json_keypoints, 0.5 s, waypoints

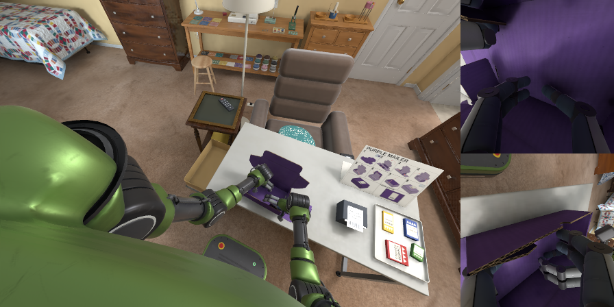R 439 -50 770, 11 66 -75, 1 75 66, 60, tips 0 -39 146, 12 38 147, -12 38 147. L 528 -5 745, 12 -48 -87, 16 87 -46, 18, tips 0 16 144, 12 -19 147, -12 -19 147. Base. Camera 90 29 1713, 49 24 -84, 44 -90 0
{"right": {"points": [426.1, -128.8, 859.7, 438.4, -79.9, 743.7, 439.4, -20.0, 796.6], "thumb": [0.0, -39.2, 145.5], "index": [11.5, 37.9, 146.5], "middle": [-11.5, 37.7, 146.9]}, "left": {"points": [513.0, 53.1, 848.9, 530.9, 12.0, 736.0, 524.9, -21.0, 753.4], "thumb": [0.0, 15.7, 143.9], "index": [11.5, -19.0, 146.5], "middle": [-11.5, -19.3, 146.7]}, "base": [0.0, 0.0, 0.000]}

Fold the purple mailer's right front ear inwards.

{"right": {"points": [447.7, -131.0, 872.4, 459.9, -84.3, 755.6, 461.0, -23.8, 806.8], "thumb": [0.0, -38.2, 145.5], "index": [11.5, 38.2, 146.6], "middle": [-11.5, 38.1, 146.9]}, "left": {"points": [511.0, 56.6, 836.8, 530.9, 32.1, 715.1, 519.3, -33.2, 749.3], "thumb": [0.0, 52.2, 148.0], "index": [11.5, -19.0, 145.7], "middle": [-11.5, -19.1, 146.8]}}
